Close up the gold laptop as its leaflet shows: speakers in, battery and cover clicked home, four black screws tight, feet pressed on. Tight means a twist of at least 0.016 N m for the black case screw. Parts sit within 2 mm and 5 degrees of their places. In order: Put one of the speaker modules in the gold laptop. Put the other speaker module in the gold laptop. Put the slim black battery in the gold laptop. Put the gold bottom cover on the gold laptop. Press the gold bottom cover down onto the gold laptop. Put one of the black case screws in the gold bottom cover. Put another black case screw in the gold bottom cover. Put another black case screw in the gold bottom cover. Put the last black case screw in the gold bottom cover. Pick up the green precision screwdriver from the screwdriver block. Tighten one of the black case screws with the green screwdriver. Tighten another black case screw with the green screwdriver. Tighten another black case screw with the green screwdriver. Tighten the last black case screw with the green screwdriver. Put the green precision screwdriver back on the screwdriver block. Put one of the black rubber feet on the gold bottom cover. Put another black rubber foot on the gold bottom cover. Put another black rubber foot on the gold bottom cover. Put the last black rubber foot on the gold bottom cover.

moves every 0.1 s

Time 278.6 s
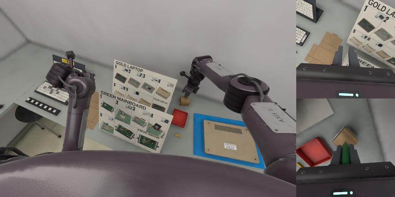C558 R565680367500600500570500571018e569577300 L427623353500583556600500500014e431622254

hold
hold
hold
hold
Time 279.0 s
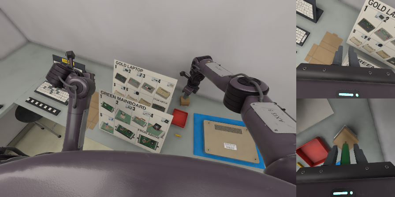C558 R565680367500600500570500571040e569577300 L427623353500583556600500500014e431622254

R500497497
R500488497
R500478496
R501470496
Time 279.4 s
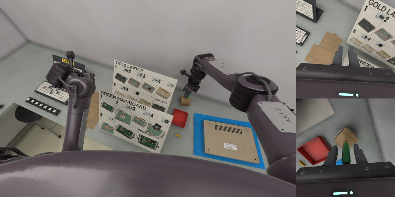C558 R565676367500600500570500571040e575574300 L427623353500583556600500500014e432622254

R501465497
R500467498
R499472498
R499480498
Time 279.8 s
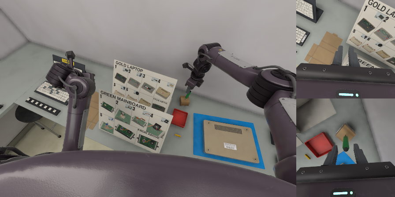C558 R565662367500600500570500571040e583568299 L426623353500583556600500500014e431622254

R500487498
R500494498
hold
R500499498
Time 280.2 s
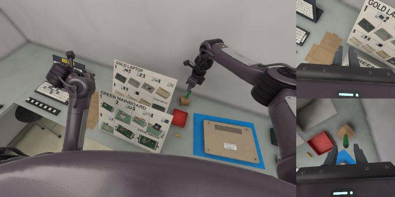C558 R565659366500600500570500571040e584566299 L427623353500583556600500500014e431622254

hold
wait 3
R499500499
hold
hold
